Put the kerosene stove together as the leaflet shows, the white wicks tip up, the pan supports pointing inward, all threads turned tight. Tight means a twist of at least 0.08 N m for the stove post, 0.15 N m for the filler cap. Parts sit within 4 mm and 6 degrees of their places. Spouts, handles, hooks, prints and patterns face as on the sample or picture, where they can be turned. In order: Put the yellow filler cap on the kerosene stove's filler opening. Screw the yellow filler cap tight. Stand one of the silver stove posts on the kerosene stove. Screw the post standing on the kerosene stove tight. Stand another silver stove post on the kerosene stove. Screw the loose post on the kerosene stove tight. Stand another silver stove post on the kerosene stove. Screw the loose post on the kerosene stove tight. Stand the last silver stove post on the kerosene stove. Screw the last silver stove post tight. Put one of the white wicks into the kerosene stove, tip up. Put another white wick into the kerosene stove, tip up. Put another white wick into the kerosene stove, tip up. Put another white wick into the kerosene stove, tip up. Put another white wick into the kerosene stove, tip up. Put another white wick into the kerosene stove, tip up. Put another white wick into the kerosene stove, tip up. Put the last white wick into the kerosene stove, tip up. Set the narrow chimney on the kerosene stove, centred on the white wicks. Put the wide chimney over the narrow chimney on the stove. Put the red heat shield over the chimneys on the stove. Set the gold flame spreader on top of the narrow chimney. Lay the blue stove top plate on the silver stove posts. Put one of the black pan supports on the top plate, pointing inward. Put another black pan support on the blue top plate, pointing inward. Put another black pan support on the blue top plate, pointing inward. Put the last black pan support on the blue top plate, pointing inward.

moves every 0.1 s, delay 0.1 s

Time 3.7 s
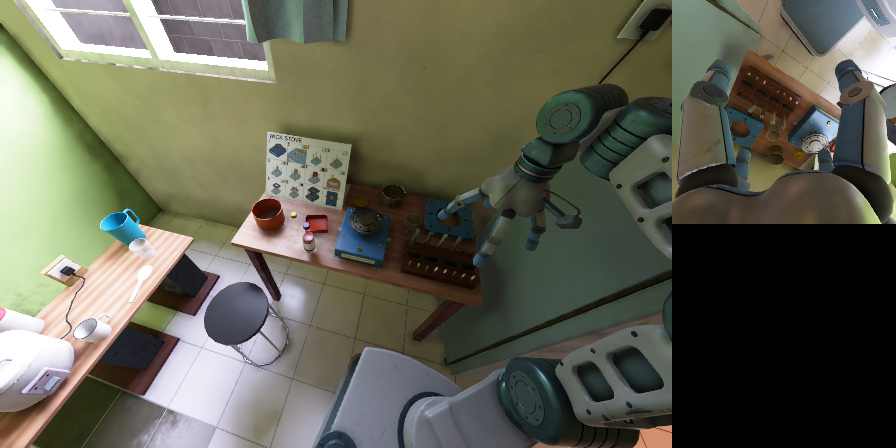C552 R589605329500600500411500546160t500407658i593500658m500593658r407500658e594549259 E528551

hold
B501500503
B502500512
B504500525
B507500537
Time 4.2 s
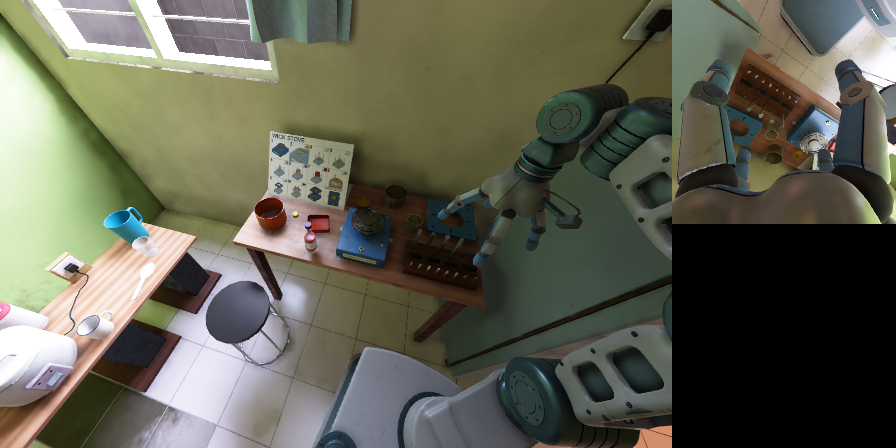C552 R589605329500600500411500546160t500407658i593500658m500593658r407500658e594549258 E528551

R499500501 B509500547
R499500501 B511501556
B512501564
B513501570
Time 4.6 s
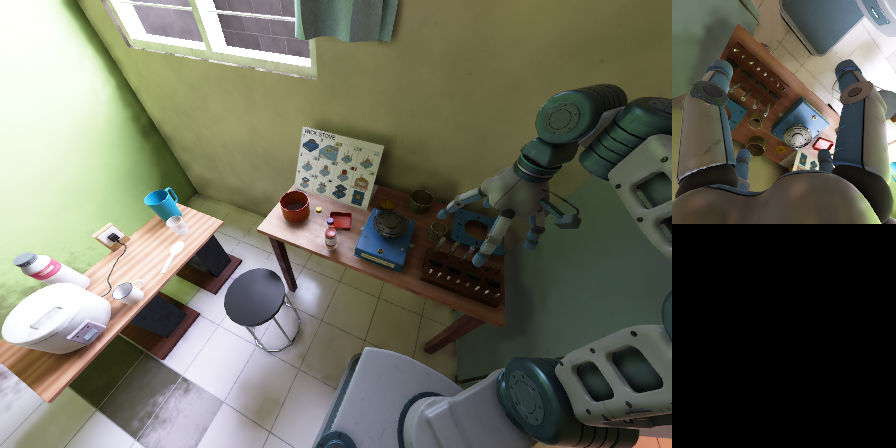C552 R589605329500600500411500546160t500407658i593500658m500593658r407500658e594549257 E528551

B514501573
B515501576
B515501577
B514501575
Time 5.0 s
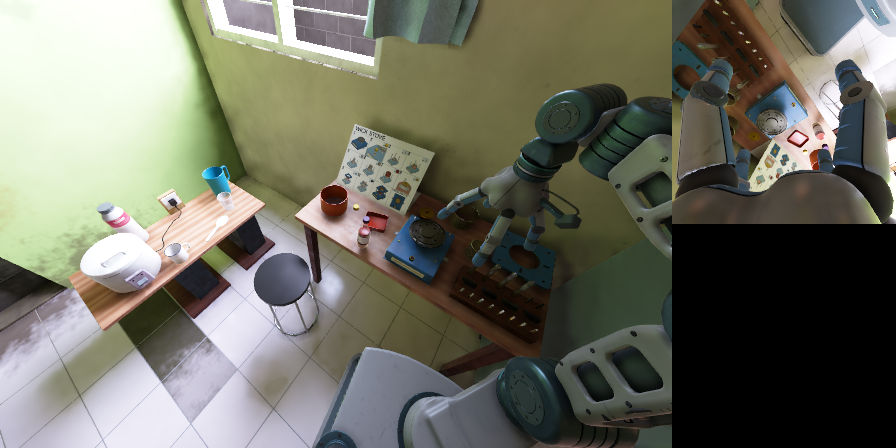C552 R589605329500600500411500546160t500407658i593500658m500593658r407500658e594549257 E528551

B513501571
B513501566
B512501559
B510501550
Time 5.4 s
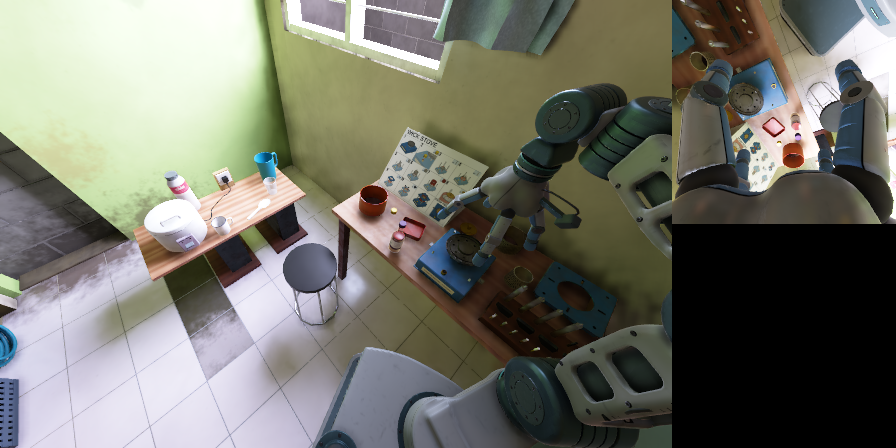C552 R589605329500600500411500546160t500407658i593500658m500593658r407500658e594549257 E528551

B507501540
B505501529
B503500518
R501500500 B503500507
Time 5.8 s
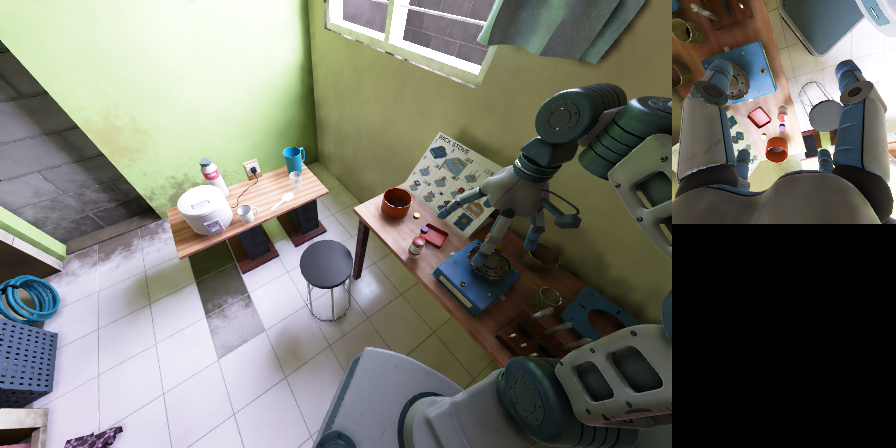C552 R589605329500600500411500546160t500407658i593500658m500593658r407500658e594549259 E528551

R501500499 B511500501
B526500499
B540500499
B547500499
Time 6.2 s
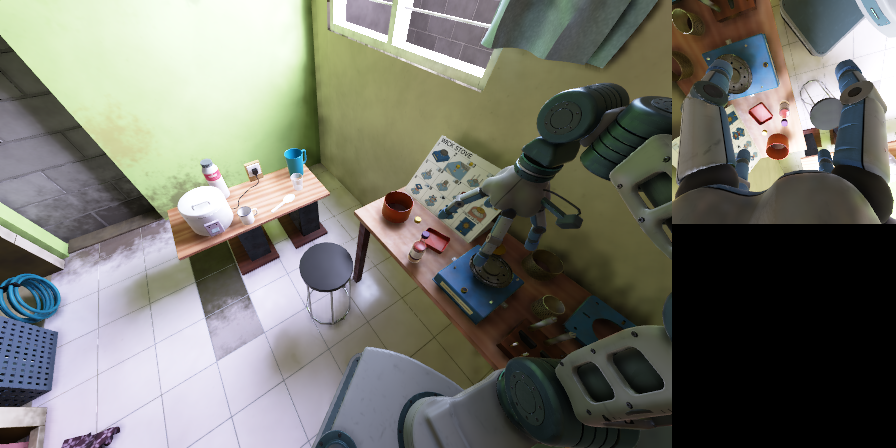C552 R589605329500600500411500546160t500407658i593500658m500593658r407500658e593549257 E528551

B546500499
B538500499
B524500499
B509500496
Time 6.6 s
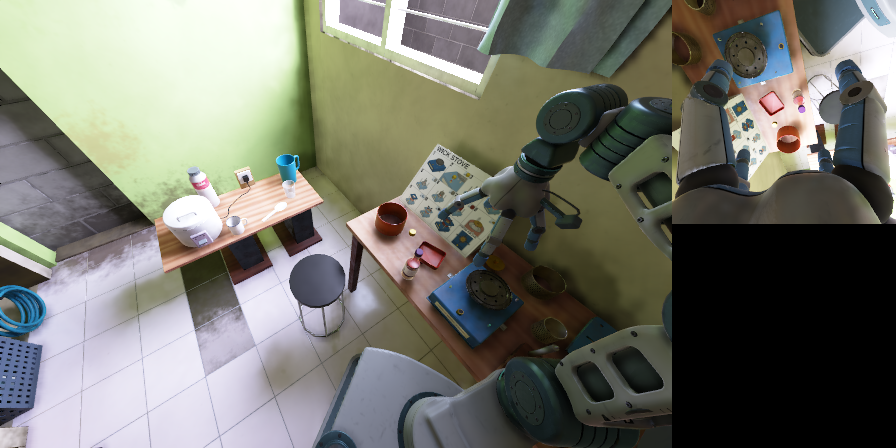C552 R589605329500600500411500546160t500407658i593500658m500593658r407500658e593549257 E528551

B503500485
B505500468
R502500501 B509500451
B511500442
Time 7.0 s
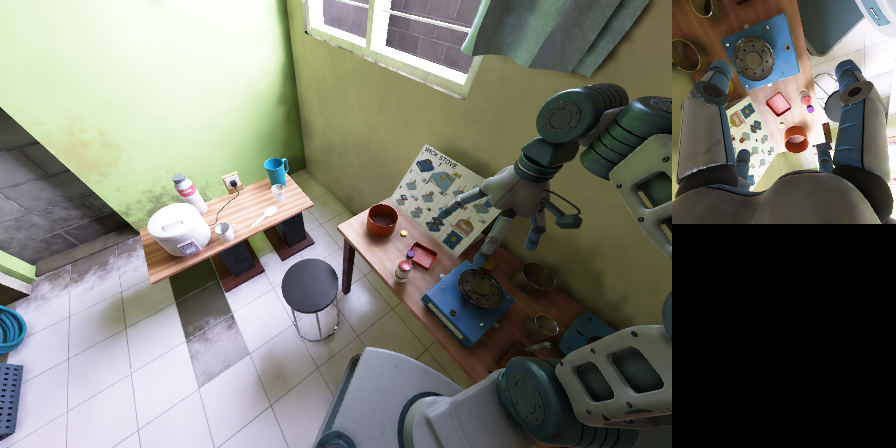C552 R589605329500600500411500546160t500407658i593500658m500593658r407500658e593549259 E528551

R501500499 B511499441
B509500447
B507500461
B504500480
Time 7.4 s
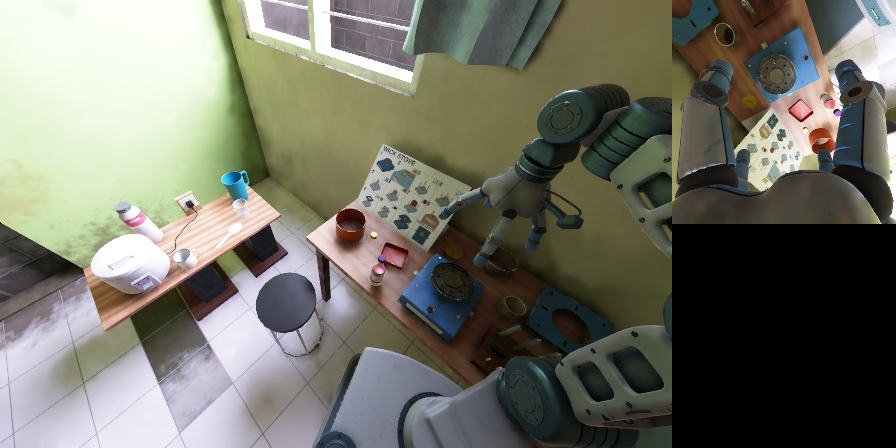C552 R589605329500600500411500546160t500407658i593500658m500593658r407500658e593549259 E528551

hold
R498500500
hold
hold
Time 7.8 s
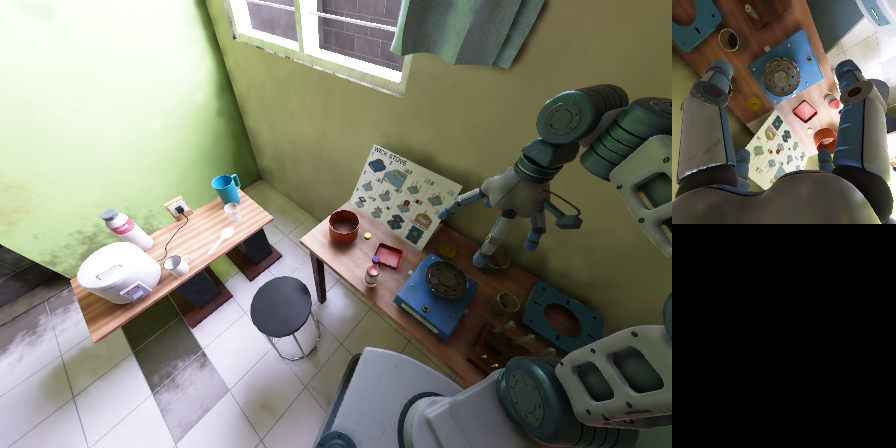C552 R589605329500600500411500546160t500407658i593500658m500593658r407500658e594549259 E528551

hold
hold
E490500
E465501
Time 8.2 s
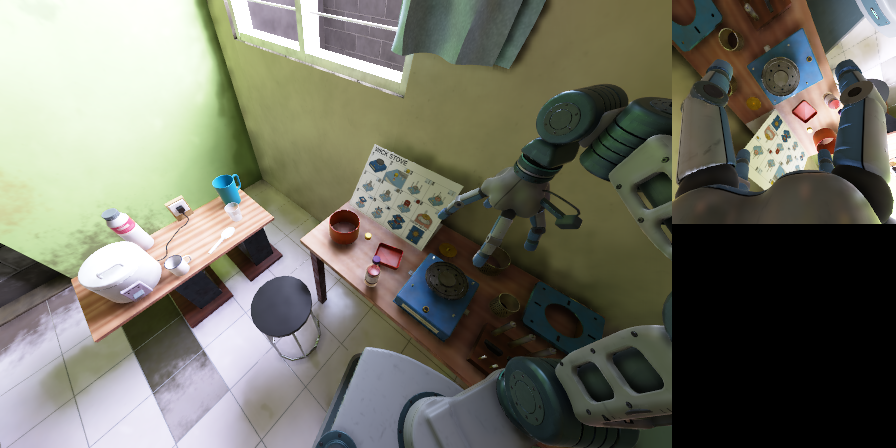C552 R589605329500600500411500546160t500407658i593500658m500593658r407500658e593549259 E528551

E432502
E403503
E387503
E389503
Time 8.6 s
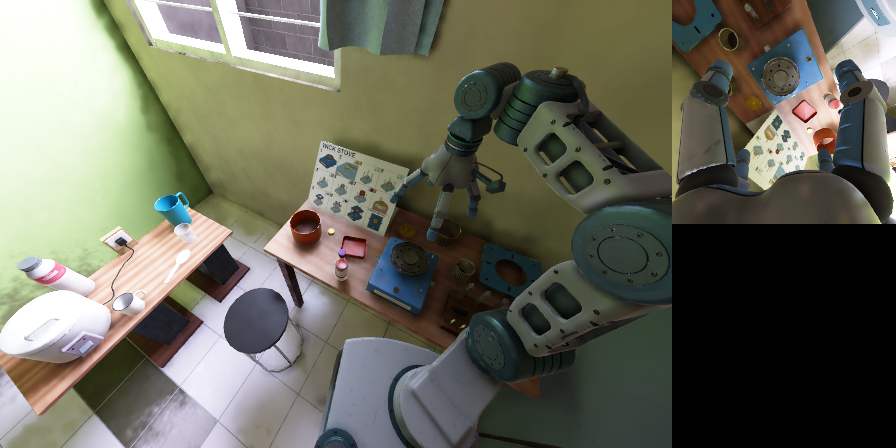C553 R556605350500600500402500518160t500407658i593500658m500593658r407500658e581549284 E511552

E410502
E444502
hold
hold
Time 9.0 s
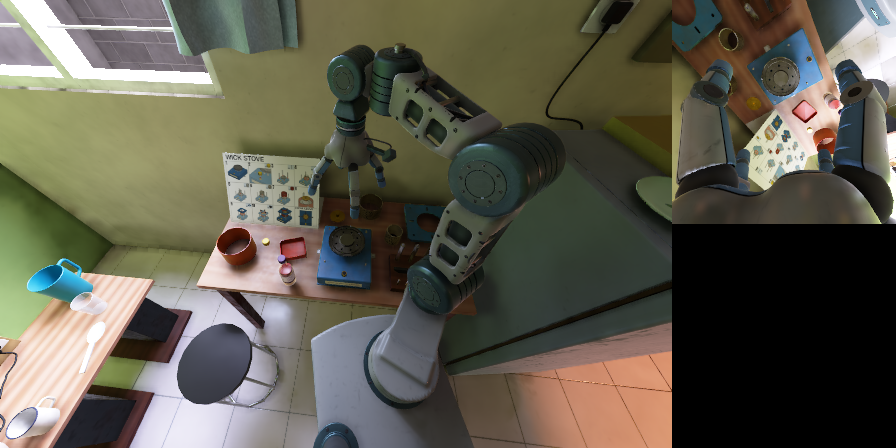C553 R509605360500600500402500482160t500407658i593500658m500593658r407500658e556548307 E490552

hold
hold
hold
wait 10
R496503502500498500500t500506500i494500500m500494500r506500500e503504506
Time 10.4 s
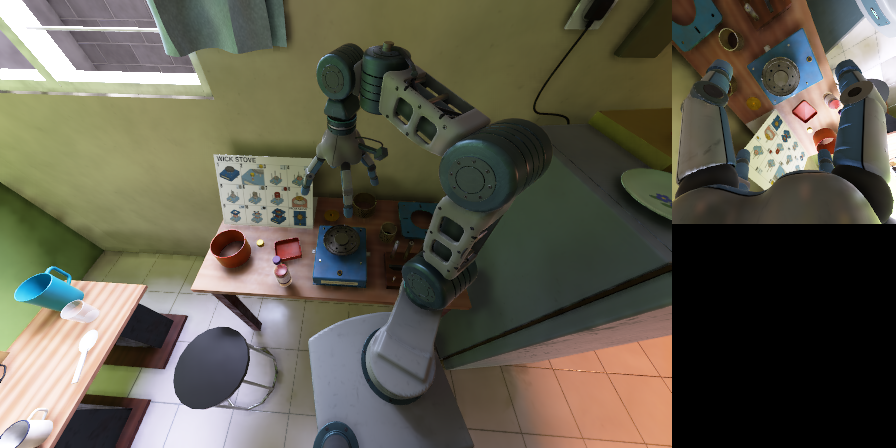C553 R506605360500600500402500480160t500407658i593500658m500593658r407500658e554548308 E489552

R491508502500497500500t500512500i488500500m500488500r512500500e502509509
R489512501500496501500t500512500e499513506
R480518502501493501500t500511499i489500499m500489499r511500499
R472525504501490501500t500511500i489500500m500489500r511500500
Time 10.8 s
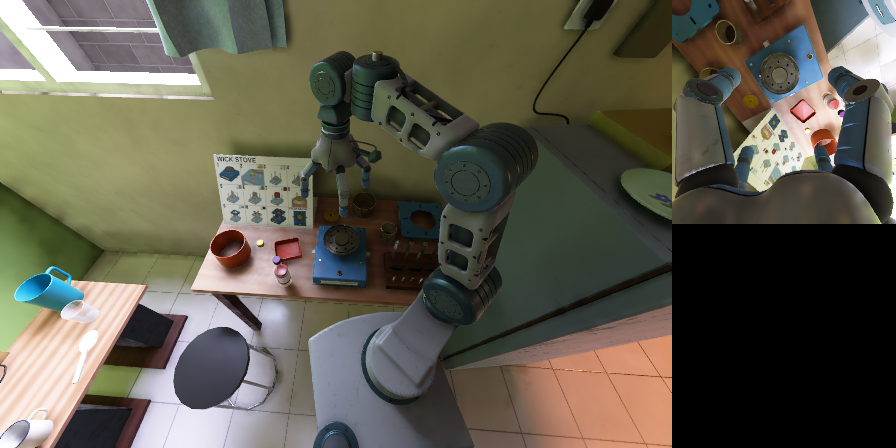C553 R502608361500600500403500475145t500419658i582500658m500582658r418500658e554551311 E489552

R466531505502487501500t500511500i489500500m500489500r511500500e473542506
R462535505502486501500t500512500i488500500m500488500r512500500e467550506
R460538504502485501500t500512500i489500500m500489500r511500500e467546506
R458539506501485502500t500512500i489500500m500489500r511500500
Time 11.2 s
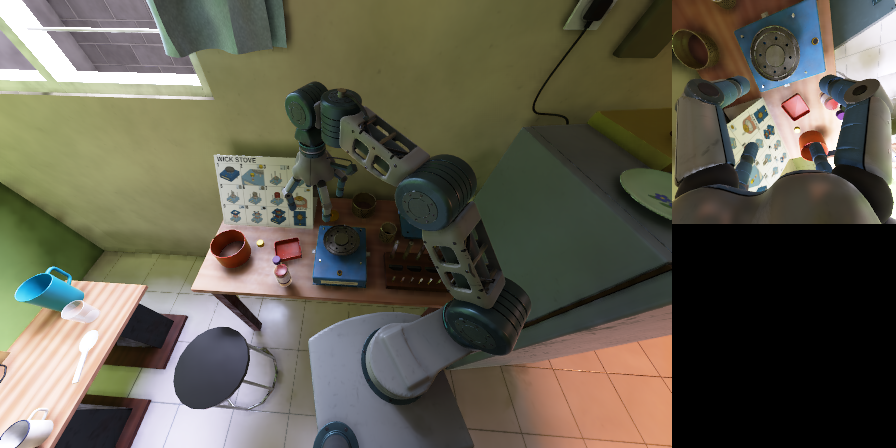C553 R487622363499600501410500457118t500433658i569500658m500569658r431500658e543567315 E489552

R460539507502485502500t500512500i489500500m500489500r511500500e476510511
R459539507502485502500t500512500i489500500m500489500r511500500e476506512
R459537507502484501500t500512500i488500500m500488500r512500500e473516514
R460536506501485502500t500512500i488500500m500488500r512500500
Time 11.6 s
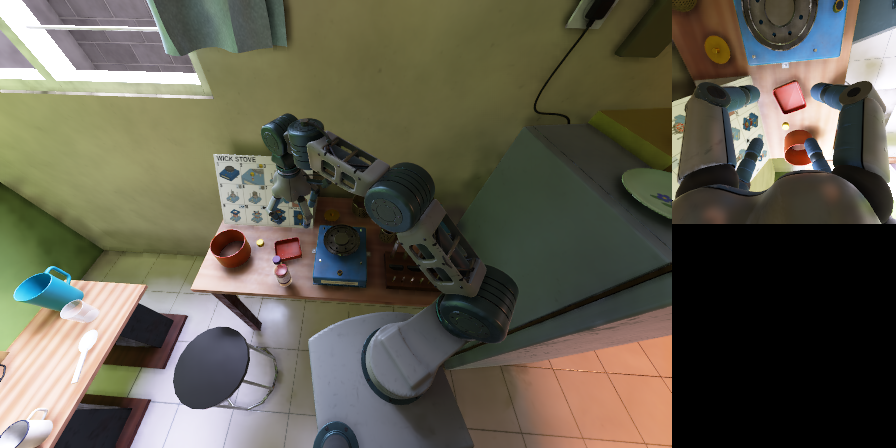C553 R470638365497600502421499438090t500447658i557500658m500557658r443500658e532575319 E489552

R460538507501485502500t500512500i488500500m500488500r512500500
R460539507501485502500t500512500i488500500m500488500r512500500
R460539506502485502500t500513500i487500500m500487500r513500500
R460539507502485503500t500511500i487500500m500487500r513500500
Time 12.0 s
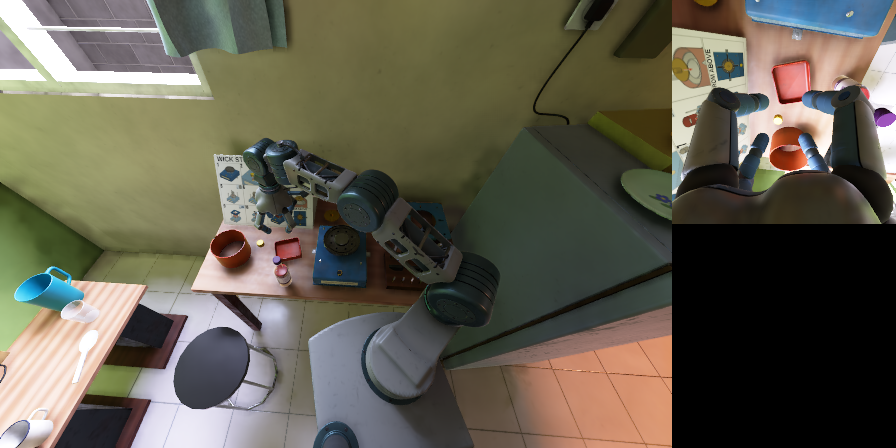C553 R453655367495600502437498422062t500462658i543500658m500543658r457500658e520585327 E489552

R460539507501485503500t500506500i488500500m500488500r512500500
R461539507500485502500t500505498i493500498m500493498r507500498e469529516
R464537506501486502500t500514494i480500492m500480492r520500492e472529514
R469535505501487502500t500505498i493500497m500493497r507500497
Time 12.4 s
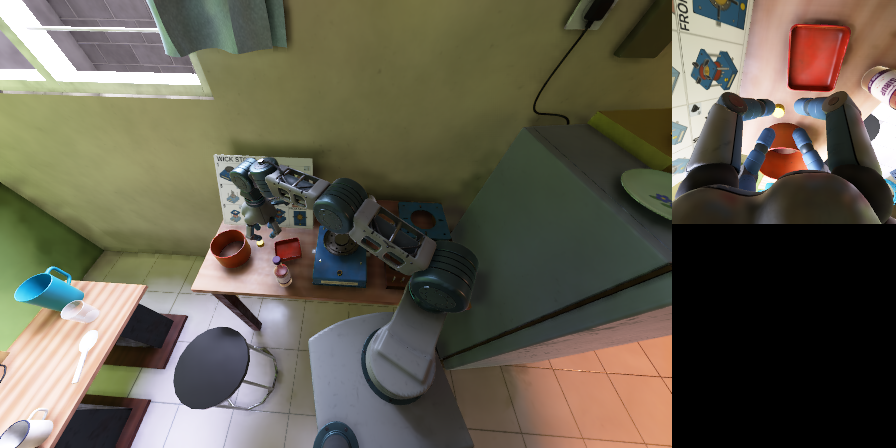C553 R437671369492600501456497410040t500472657i531500657m500531657r469500657e507596333 E489552

R478528504501490502500t500508497i486500495m500486495r514500495
R487520503500494502500t500492504i507500504m500507504r493500504
R494511502500497502500
Rt500492503
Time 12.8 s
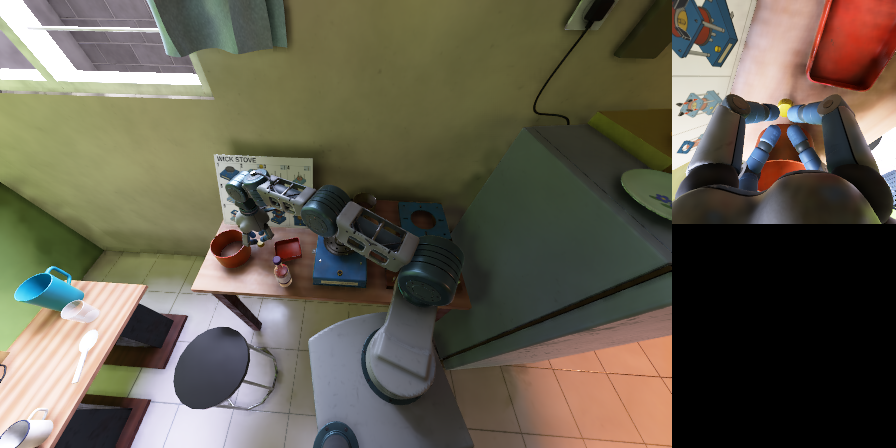C553 R429682371490600500467497406026t500476656i522500654m500522654r478500654e498604337 E489552

Ri505500502m500505502
hold
hold
R500506499
R500511498
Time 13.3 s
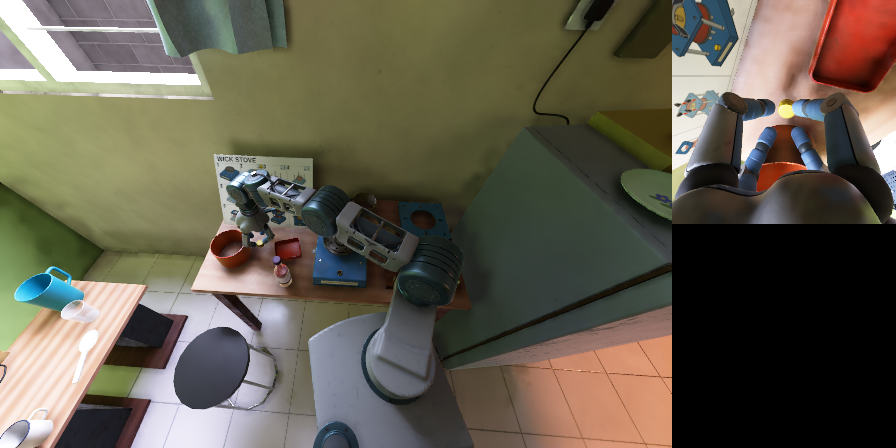C553 R429683371489599500468497405039t500471657i529500657m500529657r472500657e498605337 E489552

R501514498
R501513498501500500500
R500510499
R500505500
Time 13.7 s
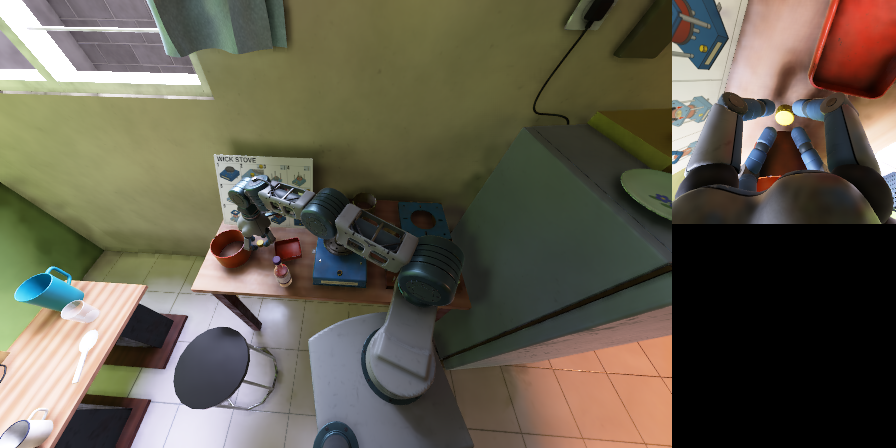C553 R429688370489599501468497405039t500471657i529500658m500529658r472500657e498607337 E489552

Rr499500500
hold
hold
R500501500t500505500i495500500m500495500r505500500
R500502500r505500500
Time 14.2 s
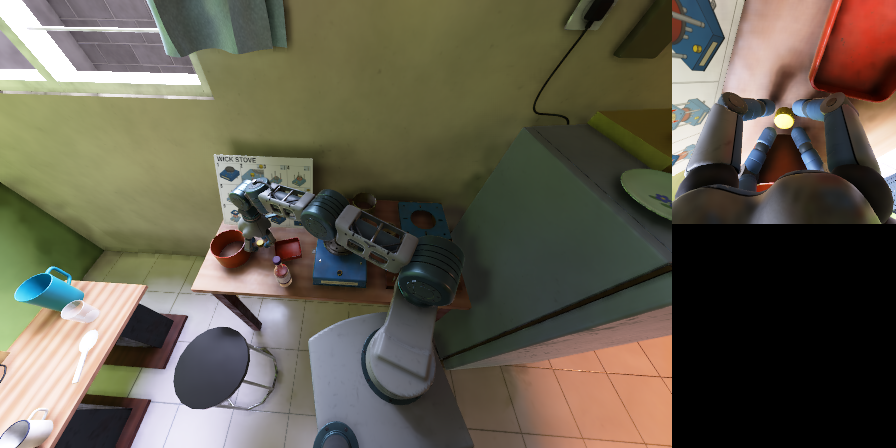C553 R429689370489599501468498405039t500471657i529500658m500529658r471500657e498608337 E489552

R500503500t500505500i495500500m500495500
Rt500505500i495500500m500495500r505500500
Rt500505500i496500500m500495500r505500500
Rt500505500i496500500m500495500r505500500
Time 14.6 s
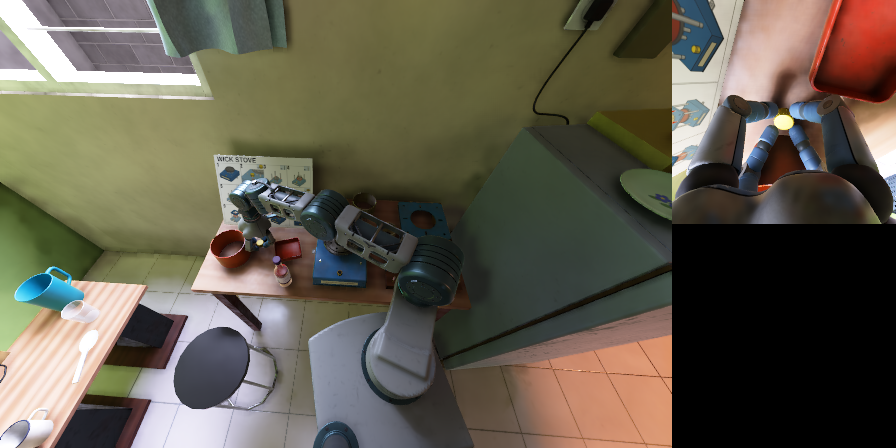C553 R429690370489599501468498405028t500477657i523500657m500523658r476500657e497608337 E489552

Rt500500499i501500500m500499500r505500500
R500502500499500500500t500505497i493500497m500491496r508500496
R500501500t500511494i484500492m500483491r515500491
R500499500500500500500t500516492i477500488m500477487r521500487
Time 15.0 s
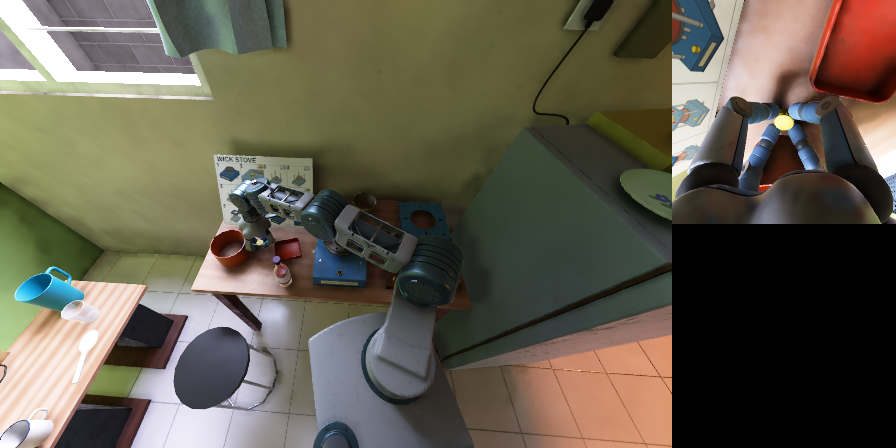C553 R429690370490599501468497405024t500479657i522500657m500521658r479500658e497608337 E489552

R500491499t500515493
R501482499500501500500i479500489r520500489e504493498
R504470498500502500500e507486496
R508460496500502500500e510481495
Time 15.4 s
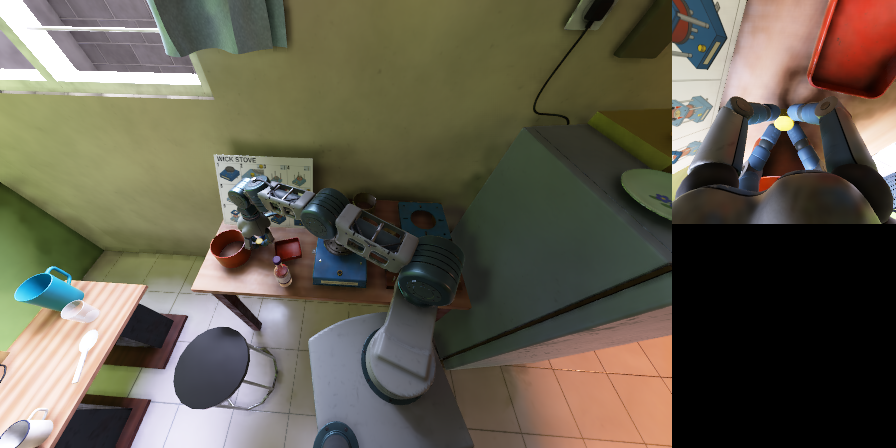C553 R429686370490599501467497406021t500480656i520500657m500520657r481500656e498606337 E489552

R516454492500502500500
R525455488500503500500
R534461484499503500500
R541469480499503499500
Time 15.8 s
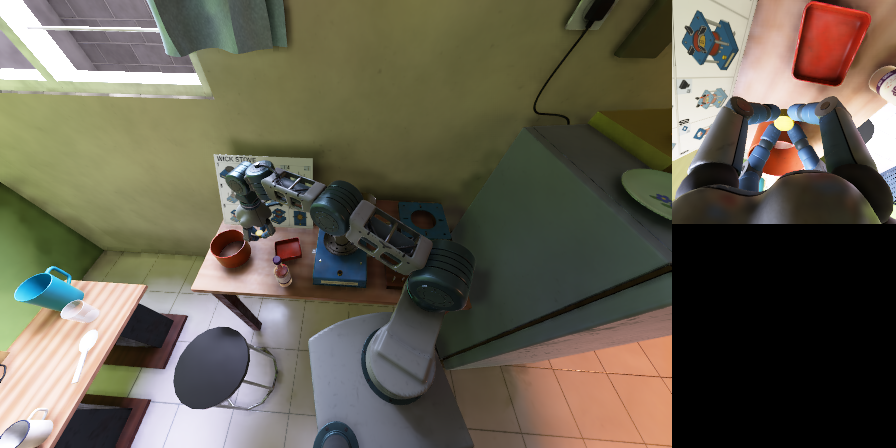C553 R435668367489599502464498407021t500480656i520500657m500520657r481500656e506596332 E489552

R547479478499503499500
R549486476500503499500
R551493475500503500500
R551498475499503500500
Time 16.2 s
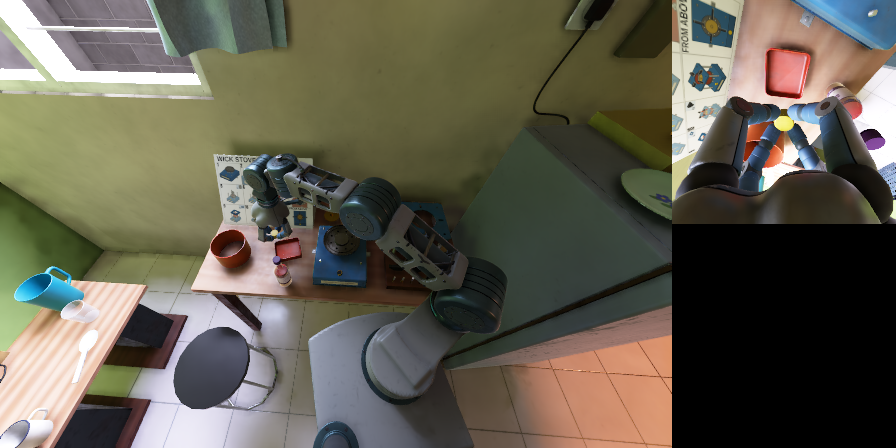C553 R454658358489599502459498409021t500480656i520500657m500520657r481500656e523585321 E489552

R551501475499503499500e535465470
R551503475499503499500e533460474
R551505475499503499500e533462477
R552507475499503499500e531468479
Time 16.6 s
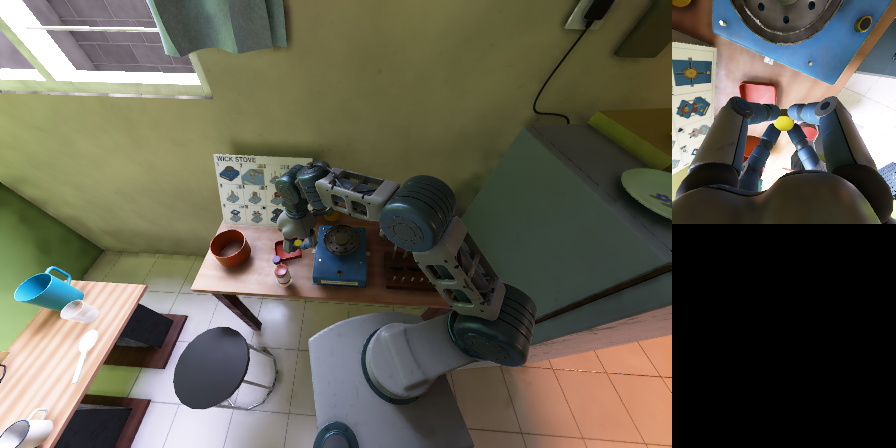C553 R475658348489599503455497410021t500480656i520500657m500520657r481500656e539570307 E489552

R551511476499503499500e530472482
R550513477499503499500e527477485
R543518479499503499500e520484491
R534521483e512490497
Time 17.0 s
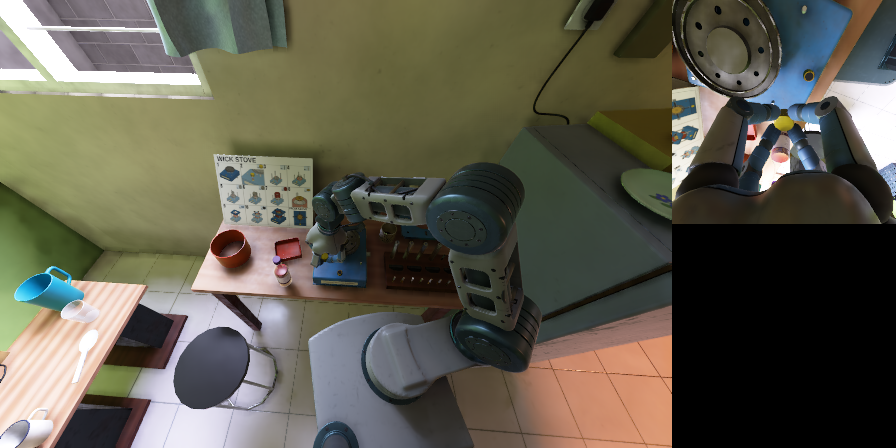C553 R497662338489599503451497413021t500480656i520500657m500520657r481500656e552558299 E489552

R521521490500501499500e503496504
R510517496500501499500e497499508
R503511499e496500508
R500506499e496500506
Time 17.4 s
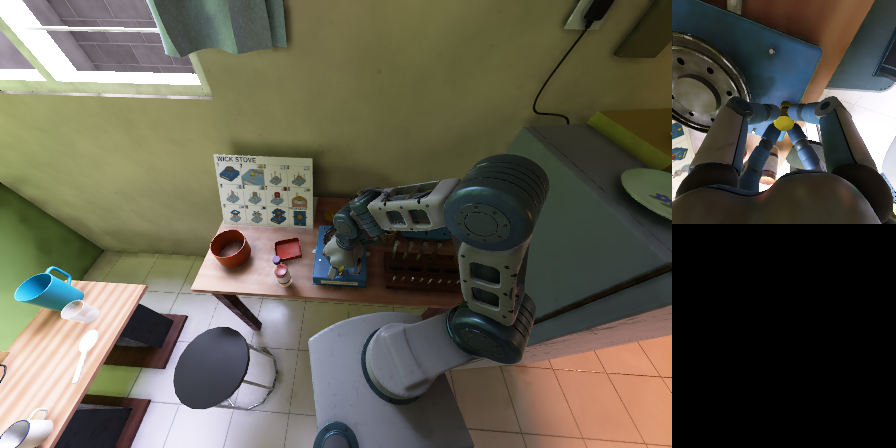C553 R507670334489599503449497414021t500480656i520500657m500520657r481500656e554555299 E489552

Rt500513494m501478488r519499490
R500501500i479499488m501478488
Rm501478488
Rm501478488
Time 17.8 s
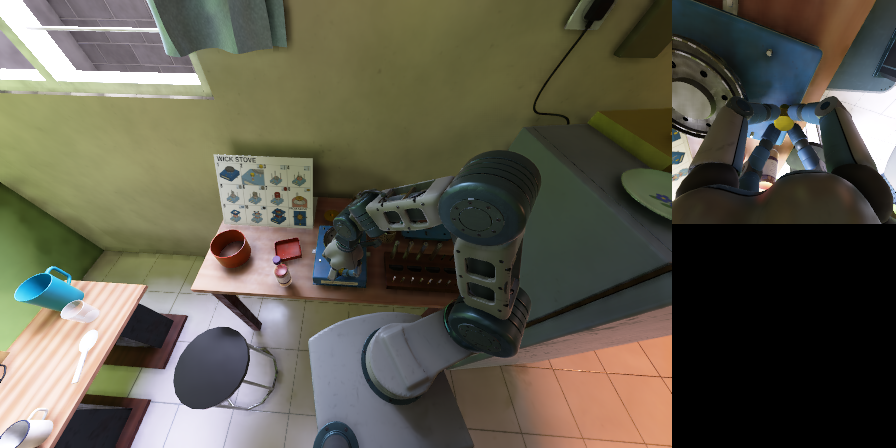C553 R507672334490599503449497414021t500480656i520500656m500520657r481500656e553555301 E489552

Rm501478488
Ri479499489m501478488r520499490
Ri479499489m502478488r520499490
R500501500500501500500i479499489m502478488r520499490
R500502500500503500500i479499489m502478488
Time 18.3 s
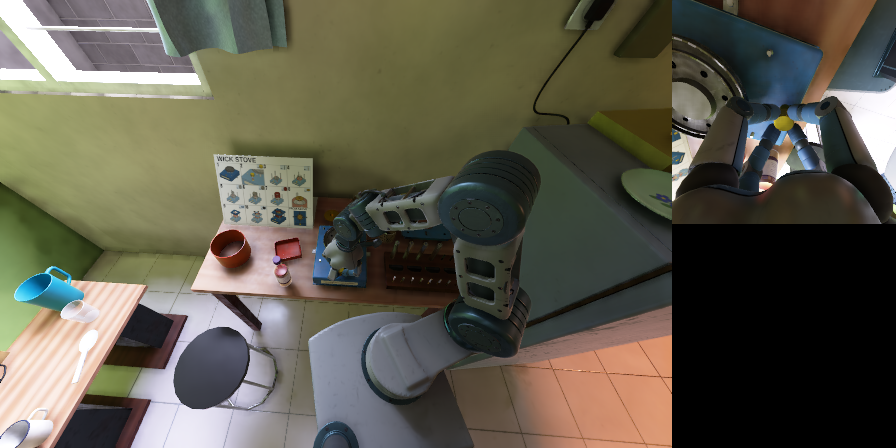C553 R507672334490599503449497414021t500480656i520500656m500520657r480500657e553555301 E489552

R500505500500503500500i479499489m502478488r520499489
R500507500500502500500i479499489m502478488r520499489
R500508500i479499489m502478488r520499489
R500507500i479499489m502478488r520499489
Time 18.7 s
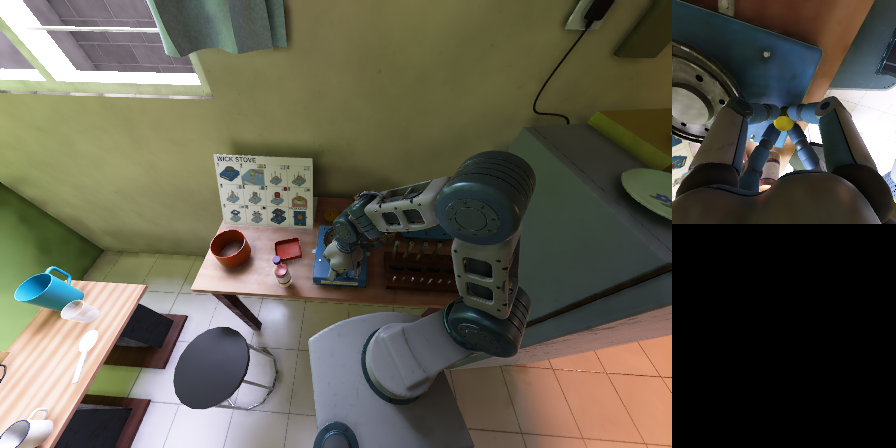C553 R507674334490599503446497416021t500480657i520500656m500520657r480500657e552556302 E489552

R500504500i479499489m502478488r520499489
Ri479499489m502478488r520499490
Ri479499489m502478488r520499490
Ri479499489m502478488r520499490
Ri479499489m502478488r520499489
R500500500i479499489m502478488r520499489
Ri479499489m502478488r520499489
Ri479499489m502478488r520499489
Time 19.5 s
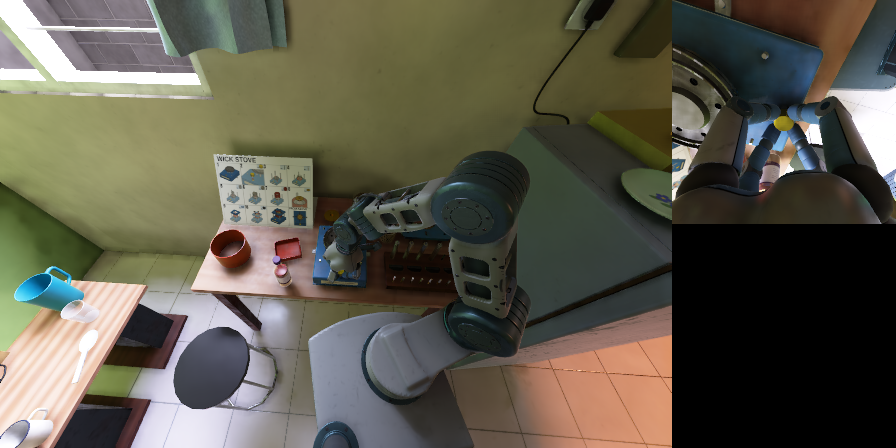C553 R507675334490599503446497416022t500479657i521500657m500521657r479500657e551557302 E489552

Ri479499489m502478488r520499489
Rt500511495i482499491m502481490r517499491
Rt500505498i492500496m501492496r507500496
Rt500499500i501500500m500501500r499500500
Rt500497500i503500500m500503500r497500500
Rt500495500i505500500m500504500r496500500
Rt500492500i508500500m500509500r492500500
hold
Rm500506500
Ri502500501m500502500
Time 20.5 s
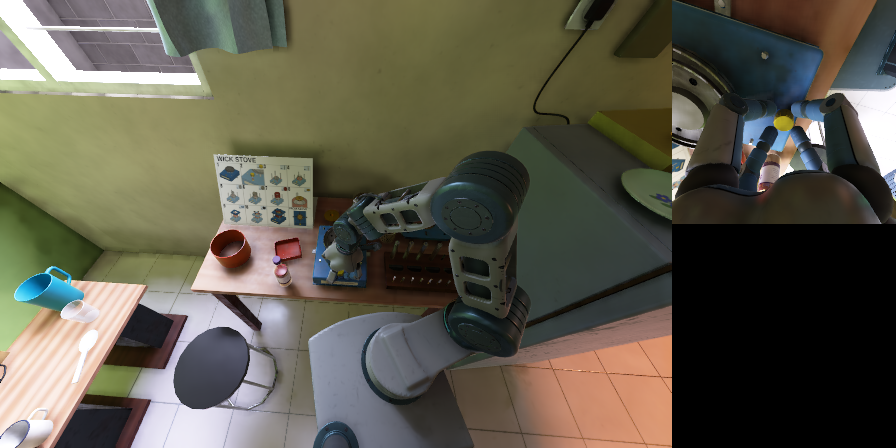C553 R507675334490599503446497416037t500472657i528500657m500528657r473500657e551557302 E489552

R499500500499500498500
R499499500498500495500
R499499501498500493500
R499499500498500493500t500500501
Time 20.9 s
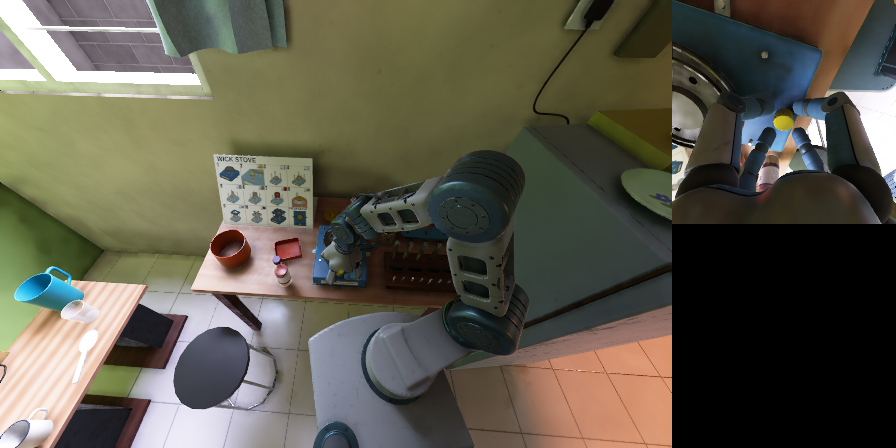C553 R507675333493600502446498416041t500470657i530500657m500530657r471500657e550557303 E489552

R499499500
hold
hold
hold
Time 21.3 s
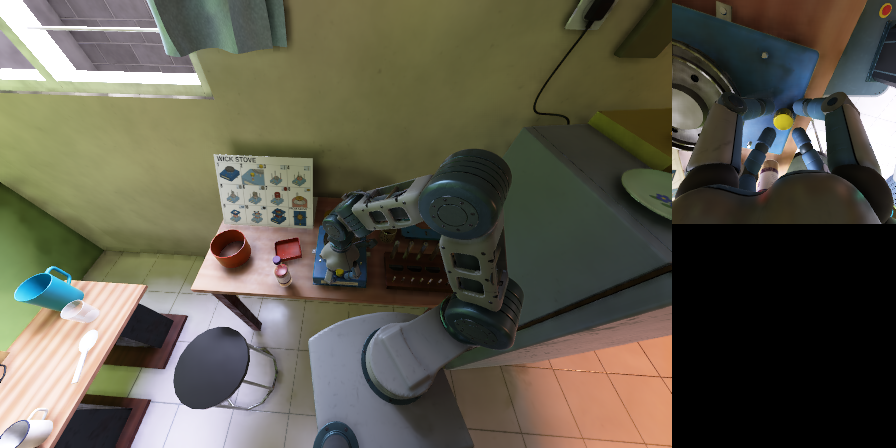C553 R507675333500600500446500416041t500470658i530500658m500530657r471500657e548558305 E489552

Rt500504500i496500500m500497500r502500501
Rt500506500i495500500m500495500r504500501
R500500500500500499500t500506500i495500500r504500500
Rt500506500i495500500m500495500r506500500
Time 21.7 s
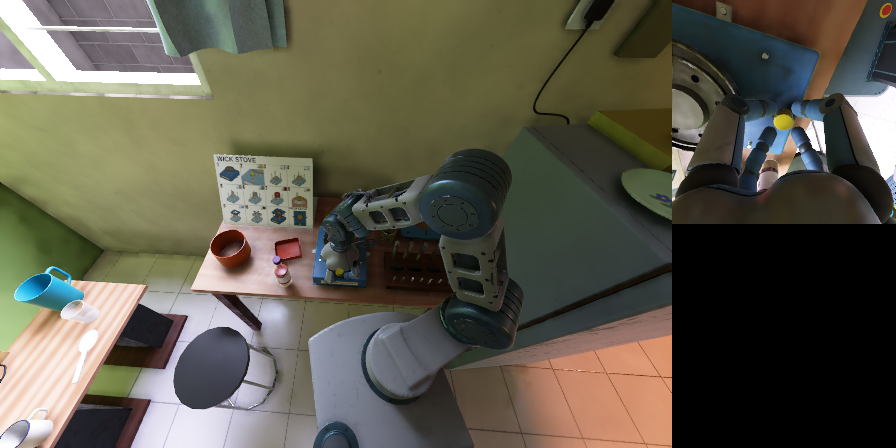C553 R507675333500600500446500416034t500474658i527500658m500527657r473500658e548558305 E489552

Rt500506500i495500500m500495500r506500500
Rt500506500i495500500m500495500
Rt500501499i495500500m500495500r505500500
Ri499500500m500495500r506500500
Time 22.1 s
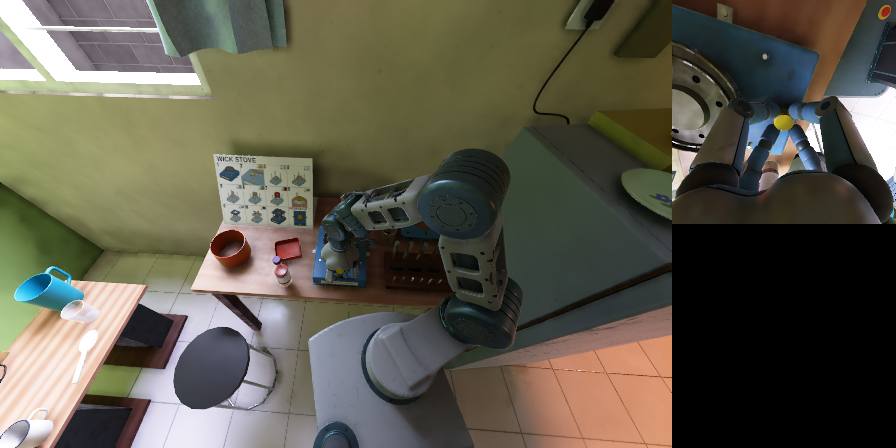C553 R507675334500600500446500416024t500479659i522500658m500522658r478500658e547558305 E489552

Rt500507497i493500497m500494498r507500497
Rt500514494i485500492m500487493r515500492
R500500500t500516494i481500490m500484491r518500490
Rt500515493i481500490m500483490r518500490
Rt500516492i480500489m500481489r520500489
Rt500517492i478500488m500479489r522500488
Rm500479489
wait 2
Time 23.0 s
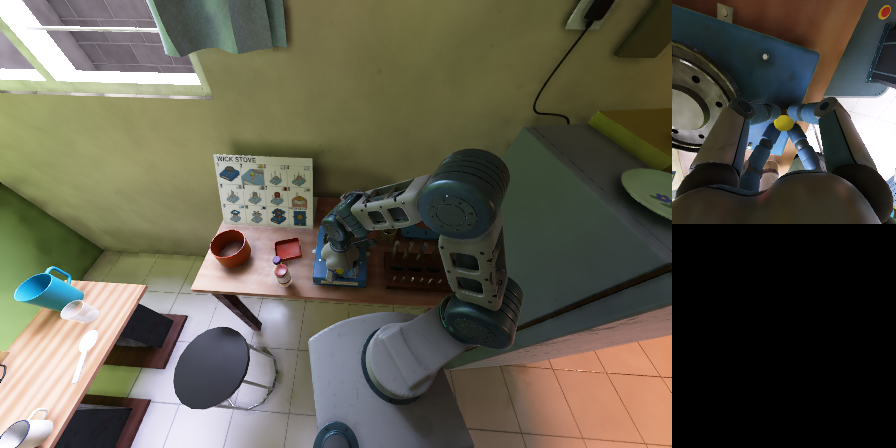C553 R507675334500600500446500416020t500480658i520500657m500520657r480500657e547558305 E489552

R499499499502501500500t500514493i481500490m500482491r519500490
R499500498507504500500t500513494i483499492m500485492r516499491
R499500498510513501500t500512495i485499493m500486493r514499492
R499501498507532502500t500511495i486499493m500488494r513499493
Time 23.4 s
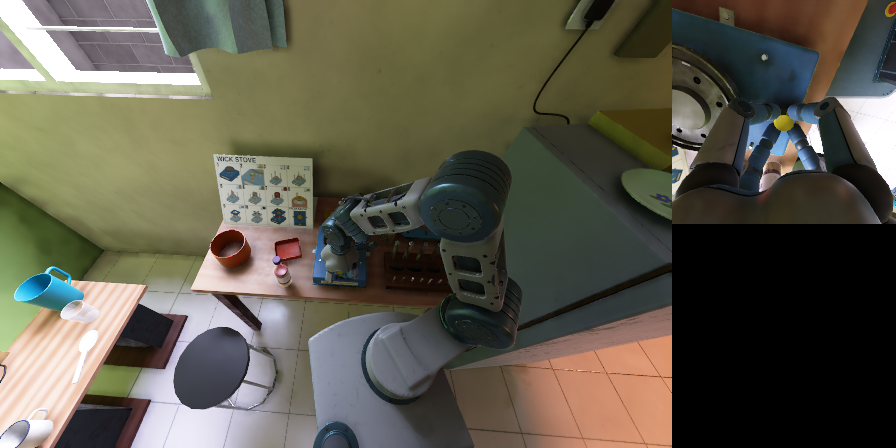C553 R507675333501600507442506419021t500480658i520500657m500520657r480500657e547557303 E489552

R499501499503548504500t500511495i487499494m500489495r512499494
R499502500501555506500t500510495i488499494m500490495r512499494
R499502500500556507500i489499495r512499494
R499501500500556506500t500510496i490499496m500491496r512499495
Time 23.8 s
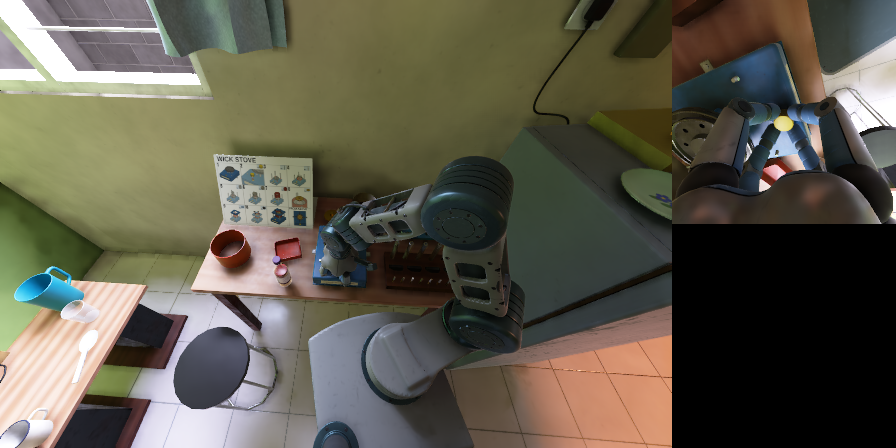C553 R507675334501599511404504473021t500480658i520500657m500520657r480500657e547557300 E489552

R499501500500556506500i490499496r512499495
R499501500501556506500t500509496i490499496r512499494
R499501500501556506500
R499501500500556506500i490499496r512499494
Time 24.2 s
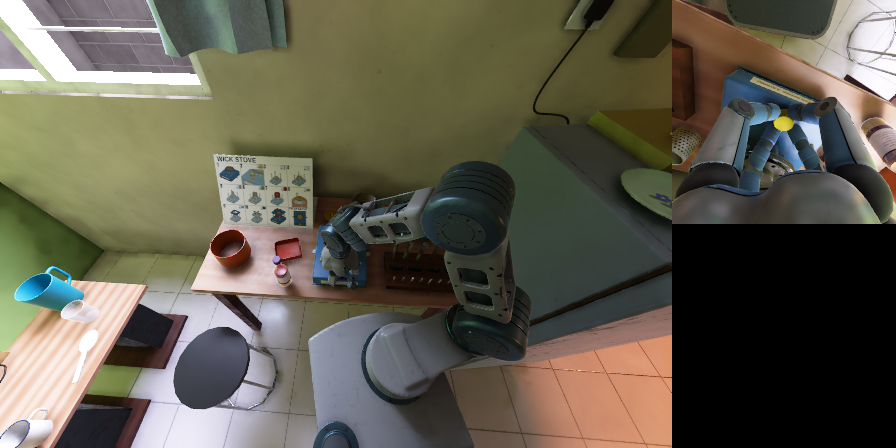C553 R507675334501599511414496551021t500480658i520500657m500520657r479500658e547558299 E489552

R499501500500556507500i491499496r512499494
R499501500501556507500i491499496r512499494
R499501500501556506500i490499496r512499494
R499502500501556506500
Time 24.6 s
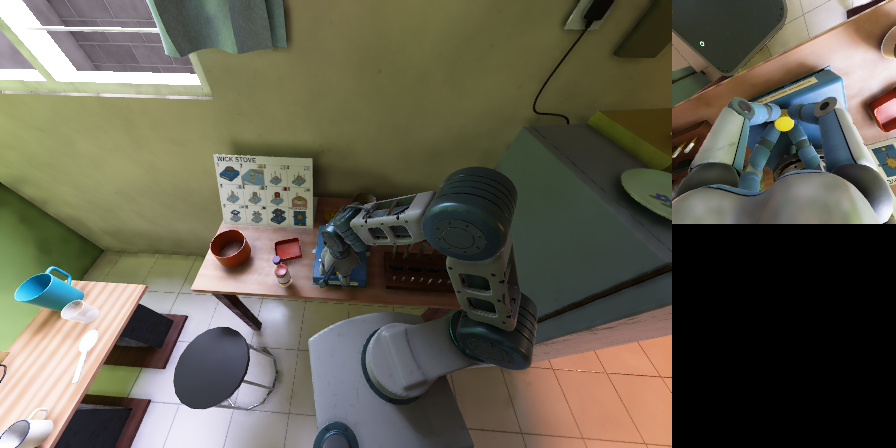C553 R507675333501599510478490597021t500480657i520500657m500521657r479500657e548559297 E489552

R499501500501556506500
R499501500501556506500
R499501500500556506500
R499501500501556506500t500508497i490499495m500489494r511499495
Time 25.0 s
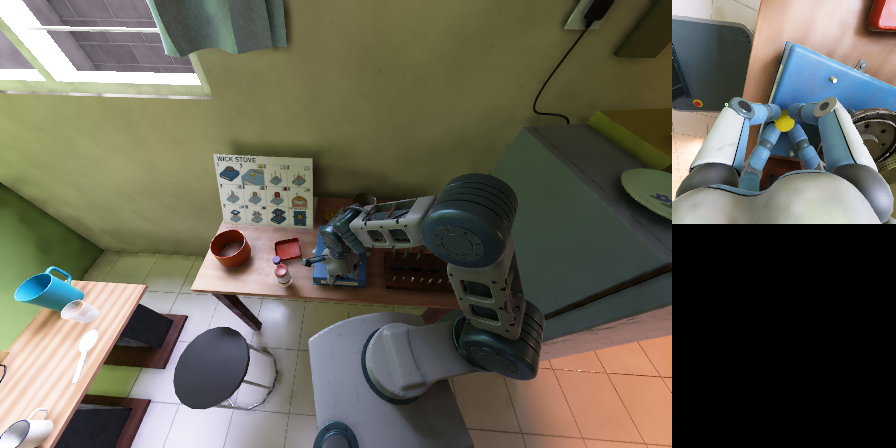C553 R507675333501599510556491582021t500481657i520500657m500521657r480500657e547561296 E489552

R499501500501556506500
R499501500501556506500
R500501500501556506500
R500501500501556506500
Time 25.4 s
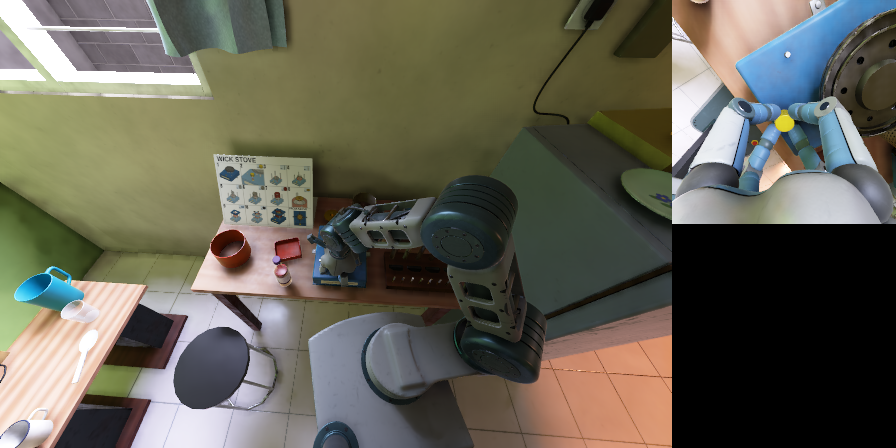C553 R507675333501599510599497515021t500481658i521500657m500521657r480500657e547561295 E489552

R500501500501547505500
R500501500500526503500
R499501500500509501500
hold
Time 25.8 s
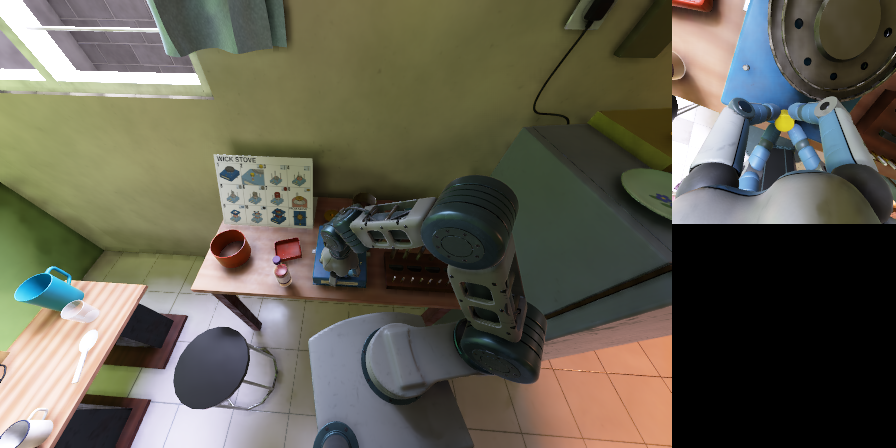C553 R507676333501599510593503462021t500480658i521500657m500521656r480500657e548561295 E489552

hold
R500495500501498500500t500507498i490499496m500491497r508499497
R500490500502492499500t500503499i496500498m500496499r503500499e505492500
R500491500502473497500t500500499i501500500m500501500r499500500e504487509
